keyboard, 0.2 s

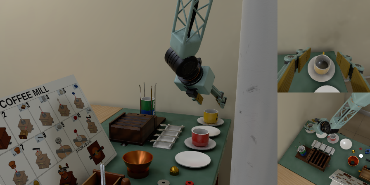R 295 353 1228, 46 60 65, 81 0 -58, 86. Base. Camera 454, 0 25 97, 100 1 0

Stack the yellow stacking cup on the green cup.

> d1 f17 x10
